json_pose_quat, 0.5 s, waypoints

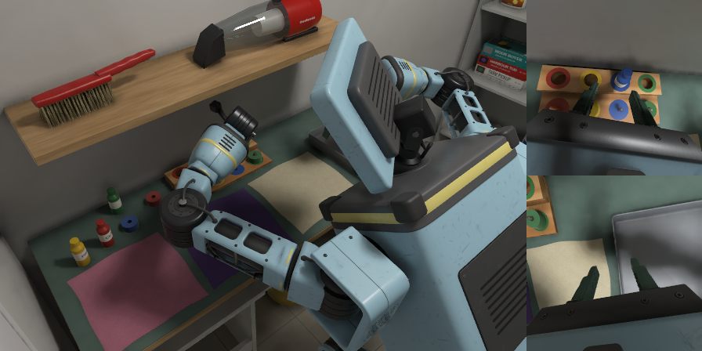R 542 -186 114, 31 3 -95, 9 -100 0, 57. L 702 118 109, 65 -11 -75, -16 -99 0, 56. Base. Camera -160 636 881, 59 -46 -67, -62 -78 -1
{"right": {"position": [0.542, -0.186, 0.114], "rotation": [0.009, -0.986, -0.045, -0.158], "gripper": 0.057}, "left": {"position": [0.702, 0.118, 0.109], "rotation": [0.029, 0.933, -0.074, 0.350], "gripper": 0.056}, "base": [0.000, 0.000, 0.000]}

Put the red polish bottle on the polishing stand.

{"left": {"position": [0.655, 0.316, 0.107], "rotation": [-0.002, 0.937, 0.008, 0.348], "gripper": 0.059}}
